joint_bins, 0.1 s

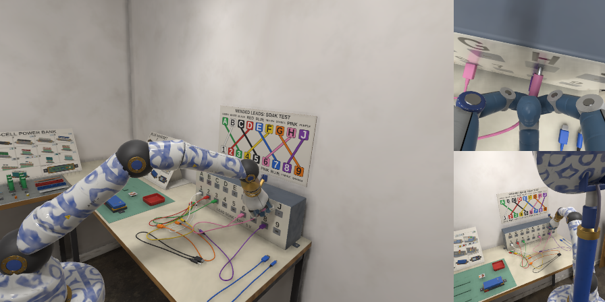R joints 28 43 5 63 21 48 73, 716 -215 118, 53 11 -84, -23 -94 -27, 9, tips 0 -6 134, 4 9 133, 19 -11 104. Torso joints 425. Base. Camera 30 -677 561, 70 67 -24, 70 -71 6

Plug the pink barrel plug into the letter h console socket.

129 127 129 129 129 127 127 0 128 128 128 128 128 128 128 128 128 128 128 128 128
